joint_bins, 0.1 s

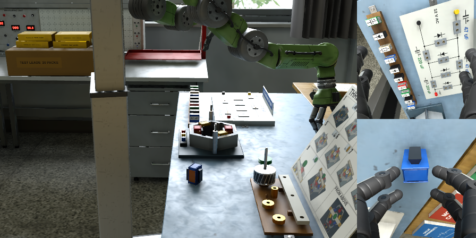R joints -13 34 4 47 133 104 152, 610 -146 55, 5 -25 -97, 99 17 1, 42, tips 19 -29 146, 18 29 146, -18 28 147, -18 -29 146. L joints 38 -22 81 56 115 153 -132, 390 442 241, 0 0 -100, 88 -48 0, 126, tips 18 74 147, 18 -74 147, -18 -74 147, -18 74 147. Torso joints 803. Base. Camera -126 -1399 574, 16 93 -33, 99 -17 0

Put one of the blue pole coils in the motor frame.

128 128 128 128 128 128 128 78 128 129 128 128 126 128 128 126 128 128 129 128 128 128 128 128 128 128 128 255 128 128 128 128 128 128 128 128 128 128 128 128 128 128 128 128
